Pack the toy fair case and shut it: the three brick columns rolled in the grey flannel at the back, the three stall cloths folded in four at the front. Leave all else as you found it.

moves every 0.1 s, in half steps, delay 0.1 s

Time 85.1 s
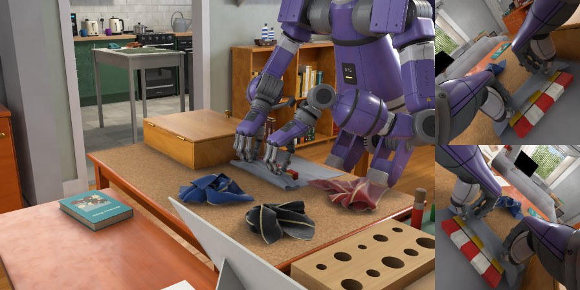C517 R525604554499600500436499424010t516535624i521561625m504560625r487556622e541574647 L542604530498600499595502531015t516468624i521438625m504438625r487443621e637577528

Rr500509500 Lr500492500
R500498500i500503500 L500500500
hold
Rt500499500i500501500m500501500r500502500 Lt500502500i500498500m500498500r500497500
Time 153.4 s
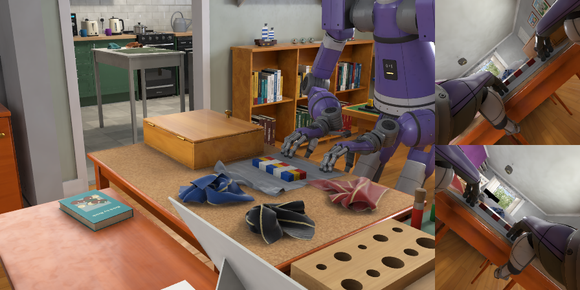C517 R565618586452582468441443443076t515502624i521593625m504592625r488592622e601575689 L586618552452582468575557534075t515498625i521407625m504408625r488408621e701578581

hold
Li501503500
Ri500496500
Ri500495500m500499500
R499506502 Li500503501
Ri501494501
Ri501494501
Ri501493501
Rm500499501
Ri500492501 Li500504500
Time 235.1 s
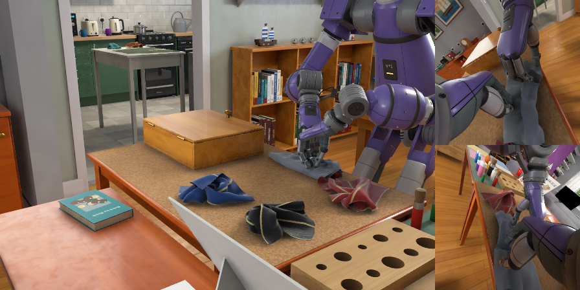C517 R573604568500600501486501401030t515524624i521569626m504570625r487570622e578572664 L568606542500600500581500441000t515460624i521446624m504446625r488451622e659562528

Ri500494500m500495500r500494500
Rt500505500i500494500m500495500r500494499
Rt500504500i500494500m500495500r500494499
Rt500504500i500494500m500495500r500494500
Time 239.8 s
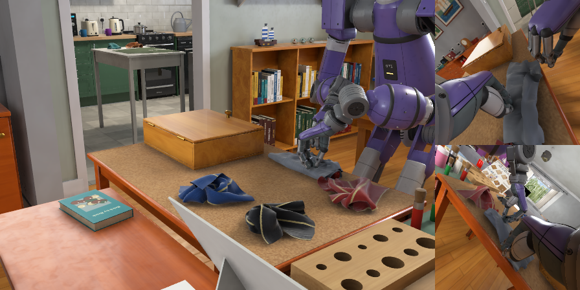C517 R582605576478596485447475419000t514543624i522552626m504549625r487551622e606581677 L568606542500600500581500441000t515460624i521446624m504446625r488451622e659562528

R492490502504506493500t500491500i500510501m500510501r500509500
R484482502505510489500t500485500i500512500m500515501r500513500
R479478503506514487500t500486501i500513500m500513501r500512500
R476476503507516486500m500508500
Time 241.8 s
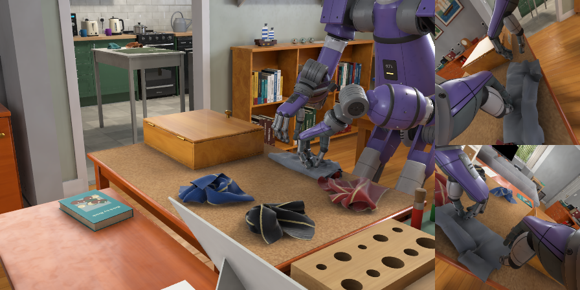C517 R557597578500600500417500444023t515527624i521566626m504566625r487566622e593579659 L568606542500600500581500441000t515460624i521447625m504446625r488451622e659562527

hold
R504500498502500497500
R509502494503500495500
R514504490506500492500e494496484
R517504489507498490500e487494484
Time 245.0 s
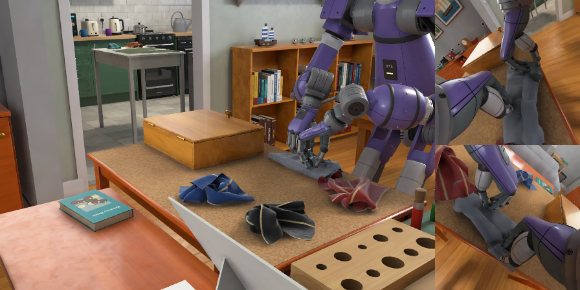C517 R570607573520597514420524446013t515532624i521559626m504561625r487561622e583575652 L568606542500600500581500441000t515460624i521447625m504446625r488451622e659562528

Rt500504500i500494500m500495500r500495500
Rt500505500i500493500m500494500r500495500
Rt500505500i500493499m500494500r500495500
Rt500505500i500493498m500494500r500495500
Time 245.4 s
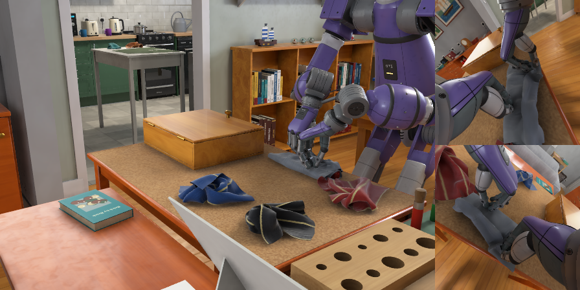C517 R570607573520597514420524446000t515538625i521552626m504554626r487555622e583575652 L568606542500600500581500441000t515460624i521447625m504446625r488451622e659562528

Rt500505500m500494500r500494500
Rt500506500m500494500r500494500
Rt500507499i500497499r500495500
Rt500507499
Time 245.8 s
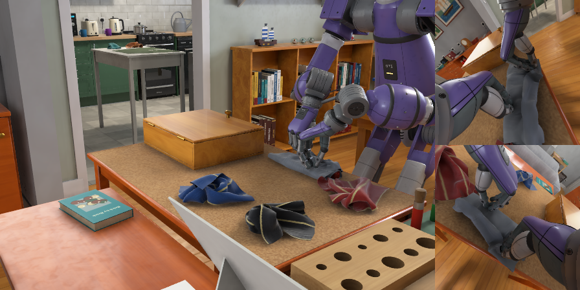C517 R570607573520597514420524446000t515540626i521551626m504548626r487548622e583575652 L568606542500600500581500441000t515460624i521447625m504446625r488451622e659562528

Rt501510496i499495498m500497498
Rt502519492i498489496m501494496
Rt503527487i498484493m501491495
hold
Rt503525488i499483492
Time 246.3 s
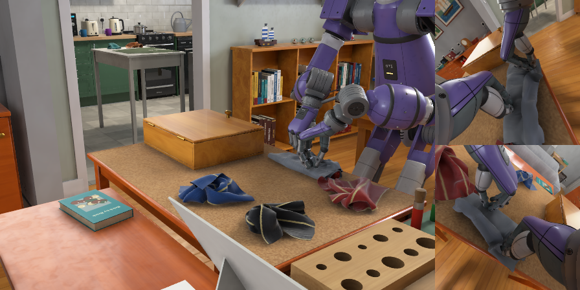C517 R570607573520597514420524446000t514544624i520551626m504546625r487547622e583575652 L568606542500600500581500441000t515460624i521447625m504446625r488451622e659562528

R501498503499500502500
R504494505498500503500
R507492507495500504500i498484493
R507492507494500506500
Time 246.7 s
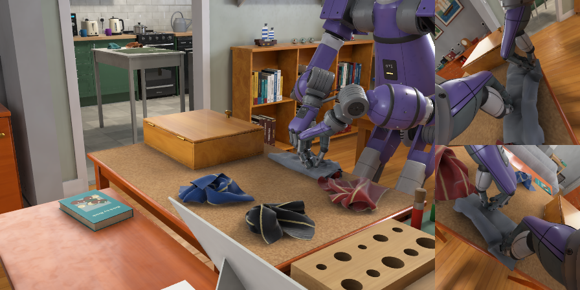C517 R570606573518598512419522445000t514545624i521551626m504546625r487547622e583575654 L568606542500600500581500441000t515460624i521447625m504446625r488451622e659562528

R507494507496500507500
R507492507496500507500
R506492509497500505500
R504494508497500505500
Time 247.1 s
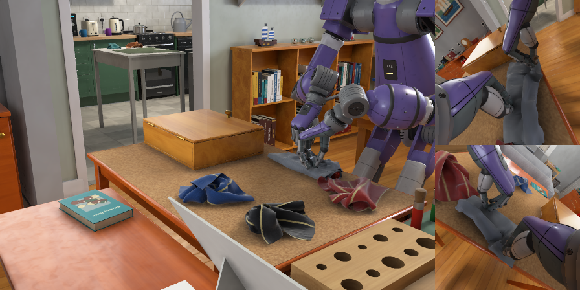C517 R572604575514599509418516445000t514545624i518553626m504546625r487547622e584576657 L568606542500600500581500441000t515460624i521447625m504446625r488451622e659562528

R502496504
R502498501499500502500
Rt501500500i503497499m500504500r500504500
Rt501499500i504498499
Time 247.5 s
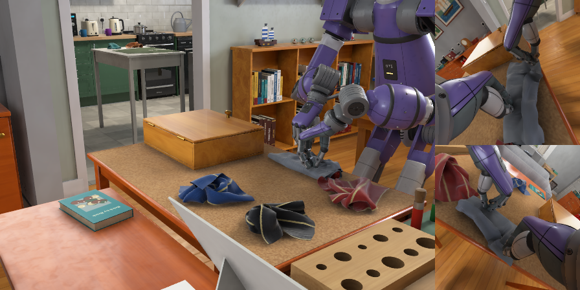C517 R572604576512599508418514445000t514545624i518553626m504547625r487547622e585576658 L568606542500600500581500441000t515460624i521447625m504446625r488451622e659562528

Rt501498500i503499500m500504500
Rt500501499i501497499m500501500
Rt500503499i500496499
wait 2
R501498498499496502500t500500499i499500499m500502499r500503500
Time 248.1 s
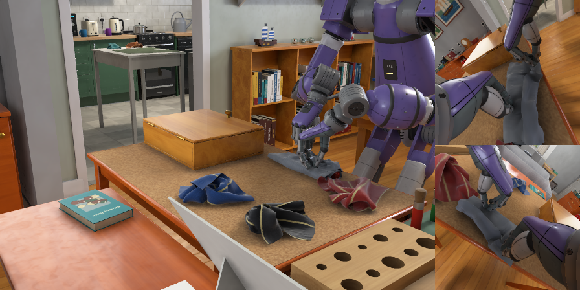C517 R572604576512599508418514445000t515543624i522552626m504550625r487551622e585576658 L568606542500600500581500441000t515460624i521447625m504446625r488451622e659562528

R501496498499492502500t500492500i500510501m500508500r500509500
R499496497496486502500t500486500i501513500m500508499r500511500
R499494497496482502500t500486501i500512500m500512501r501509499
R499492497495478504500t500491500r500507500
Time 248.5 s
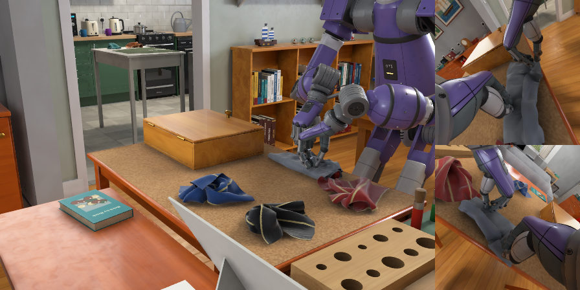C517 R572603575510599507422512439010t515534624i522562626m504557625r487560622e583575660 L568606542500600500581500441000t515460624i521447625m504446625r488451622e659562528

R501490496495478504500i499502499
R502492497495478504500
R502492497495478504500t501501501i500499500r500501500
R501492496496478502500
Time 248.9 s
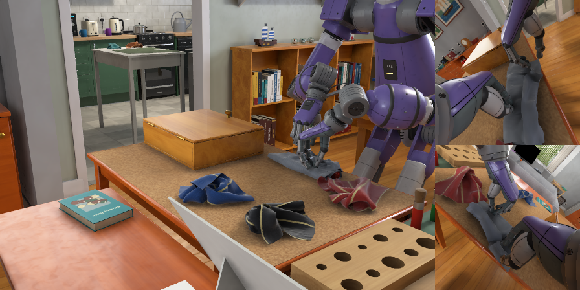C517 R572601574506600505432508427022t515528624i521565625m503564626r487565622e580574663 L568606542500600500581500441000t515460624i521447625m504446625r488451622e659562528

R501494496496478502500
R501496496496478502500
R502498494498478503500
R501498491499478502500
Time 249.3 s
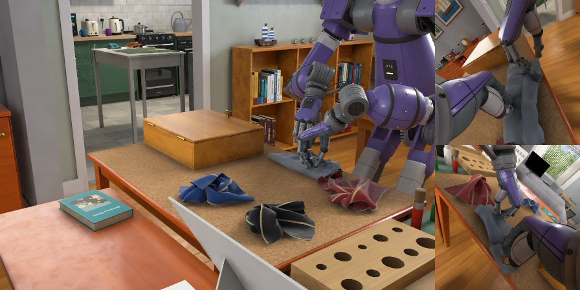C517 R572600574504600503445505417020t515529625i521565626m503564626r487565622e578572665 L568606542500600500581500441000t515461624i521447625m504446625r488451622e659562528

R501498491499478502500
R500500493497478501500e481486507
R500500493497478501500
R500500493497478501500
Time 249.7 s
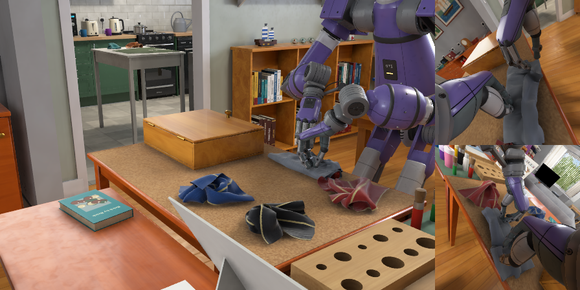C517 R572600572502600502459503409020t515529625i521565626m503564626r487565622e574569666 L568606542500600500581500441000t515460624i521447625m504446625r488451622e659562528

R503502492500478500500
R503500492499478502500
R503500492499478502500
R503500492497478501500
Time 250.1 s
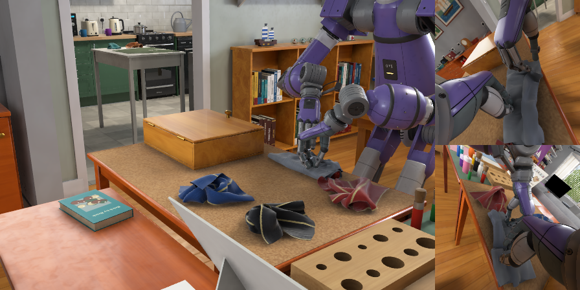C517 R573600570501600502474502404020t515529625i521565626m503564626r487565622e571567666 L568606542500600500581500441000t515460624i521447625m504446625r488451622e659562528

R501500491497478501500
R500500493499478502500
R500500493500478500500
R500500493500482500500
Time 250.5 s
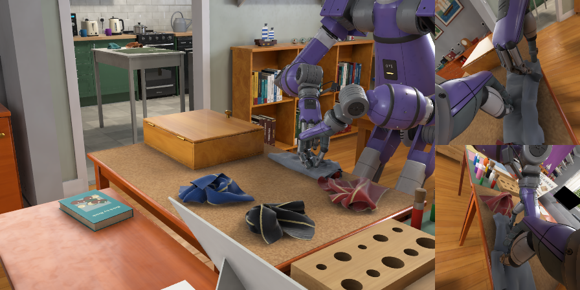C517 R573600569500600501489501401020t515529625i521565626m503564626r487565622e569565665 L568606542500600500581500441000t515460624i521447625m504446625r488451622e659562528

R502500494498486499500
R502500497498492499500
R500500500500496500500
R500500500
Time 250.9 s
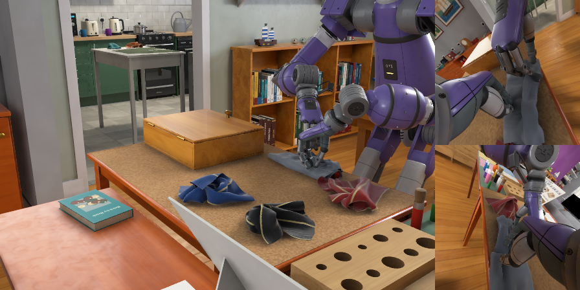C517 R573600568500600500498500400020t515529625i521565626m503564626r487565622e567564665 L568606542500600500581500441000t515460624i521447625m504446625r488451622e659562528

hold
hold
R500506500
R500510500
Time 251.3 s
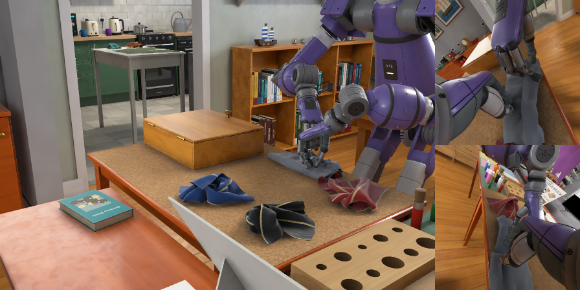C517 R573600568500600500499500400020t515529625i521565626m503564626r487565622e567564665 L568606542500600500581500441000t515460624i521447625m504446625r488451622e659562528

R500514500
R501514498
R501516498
R499516497
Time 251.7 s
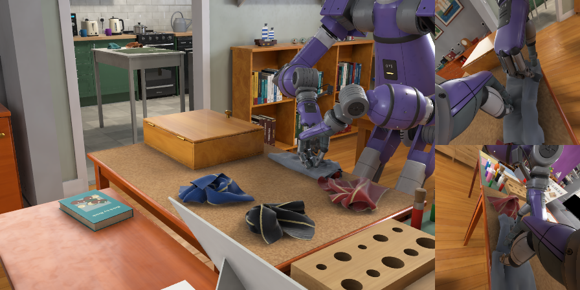C517 R573603567500600500499500400020t515529625i521565626m503564626r487565622e568565665 L568606542500600500581500441000t515460624i521447625m504446625r488451622e659562528

R498516499
R500514500
R500514500
R501514498
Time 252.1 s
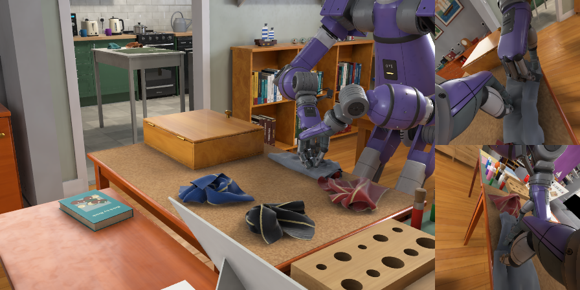C517 R573606567500600500499500400020t515529625i521565626m503564626r487565622e569566665 L568606542500600500581500441000t515460624i521447625m504446625r488451622e659562528

R500510500
R500506500
hold
R500502500500500500500m501501500
Rt500503500i500497500m501498500r500499500
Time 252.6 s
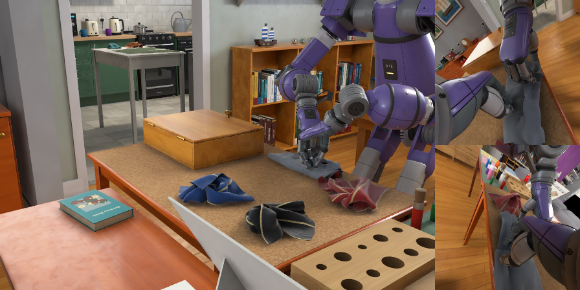C517 R573607567499600500499500400020t515529625i521565626m504564625r487565621e570566665 L568606542500600500581500441000t515460624i521447625m504446625r488451622e659562528

Rt500507500i500494500m500495500r500496500
Ri500494500
Rt500506500i500493500m500495500r500496500
Rt500506500i500493500m500495500r500496501
Rt500506500i500493500m500495500r500496501
